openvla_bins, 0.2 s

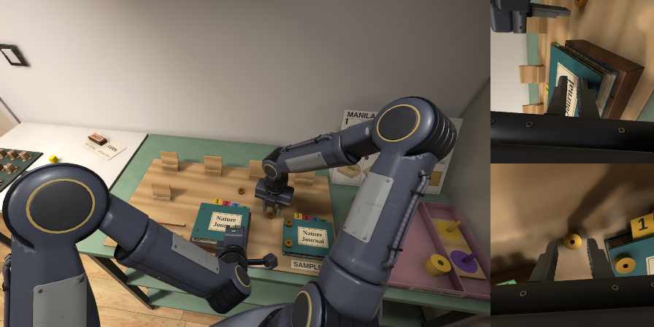R 89 156 782, 1 70 71, 93 26 -27, 37. L -22 196 661, 5 -18 98, -3 98 18, 12. Base. Camera 713, 0 -70 -71

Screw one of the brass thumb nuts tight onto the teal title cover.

128 133 133 128 119 119 86 128 128 128 128 128 128 29 128 128 128
